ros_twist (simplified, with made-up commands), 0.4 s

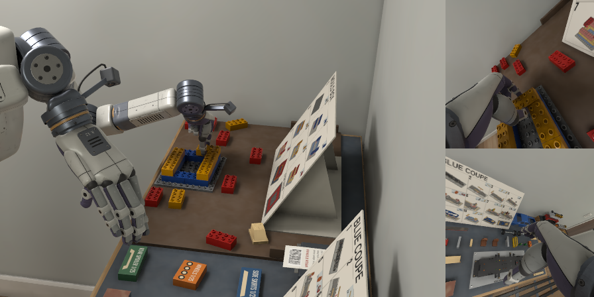R 620 -67 1224, 0 0 -100, 100 0 0, 96, tips 15 -12 123, 21 106 124, 4 106 125, -13 107 122, -28 104 102. L 190 648 917, 0 1 -100, 45 -89 -1, 14, tips 16 -27 124, 15 -66 125, 6 -45 63, -10 -43 56, -22 -42 50. Base. Camera 1239 -589 1742, -56 70 -45, 77 63 2

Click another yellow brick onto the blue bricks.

right_twist: {linear: {x: 0.000, y: 0.000, z: 0.000}, angular: {x: 0.00, y: 0.00, z: 0.00}}
right_gripper: {position: 0.096}
right_thumb: {thumb_x: 0.000, thumb_y: 0.000, thumb_z: 0.000}
right_index: {index_x: 0.000, index_y: 0.000, index_z: 0.000}
right_middle: {middle_x: 0.000, middle_y: 0.000, middle_z: 0.000}
right_ring: {ring_x: 0.000, ring_y: 0.000, ring_z: 0.000}
right_little: {little_x: 0.000, little_y: 0.000, little_z: 0.000}
left_twist: {linear: {x: 0.001, y: 0.001, z: -0.040}, angular: {x: 0.00, y: 0.00, z: 0.00}}
left_gripper: {position: 0.000}
left_thumb: {thumb_x: 0.000, thumb_y: 0.000, thumb_z: 0.000}
left_index: {index_x: 0.000, index_y: 0.000, index_z: 0.000}
left_middle: {middle_x: 0.000, middle_y: 0.000, middle_z: 0.000}
left_ring: {ring_x: 0.000, ring_y: 0.000, ring_z: 0.000}
left_little: {little_x: 0.000, little_y: 0.000, little_z: 0.000}
cmd_vel: {linear: {x: 0.000, y: 0.000}, angular: {z: 0.000}}
